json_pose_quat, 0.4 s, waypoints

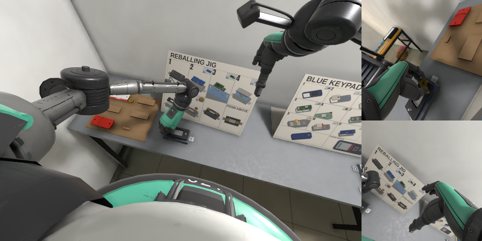R 419 -101 391, 0 0 -100, 100 0 0, 96, tips 15 -12 123, 21 106 124, 4 106 125, -13 107 122, -28 104 102. L 383 157 55, 0 1 -100, 86 -52 -1, 16, tips 15 -32 124, 24 -63 126, 5 -62 125, -10 -43 56, -22 -41 51. Base. Camera 68 17 665, 51 13 -85, 25 -97 0
{"right": {"position": [0.419, -0.101, 0.391], "rotation": [0.000, -0.707, -0.707, 0.000], "gripper": 0.096, "thumb": [0.015, -0.012, 0.123], "index": [0.021, 0.106, 0.124], "middle": [0.004, 0.106, 0.125], "ring": [-0.013, 0.107, 0.122], "little": [-0.028, 0.104, 0.102]}, "left": {"position": [0.383, 0.157, 0.055], "rotation": [0.005, -0.871, -0.491, -0.002], "gripper": 0.016, "thumb": [0.015, -0.032, 0.124], "index": [0.024, -0.063, 0.126], "middle": [0.005, -0.062, 0.125], "ring": [-0.010, -0.043, 0.056], "little": [-0.022, -0.041, 0.051]}, "base": [0.000, 0.000, 0.000]}

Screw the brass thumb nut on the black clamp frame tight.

{"left": {"position": [0.384, 0.158, 0.057], "rotation": [0.008, -0.919, -0.394, -0.004], "gripper": 0.001, "thumb": [0.017, -0.049, 0.118], "index": [0.022, -0.053, 0.122], "middle": [0.005, -0.054, 0.122], "ring": [-0.010, -0.043, 0.055]}}
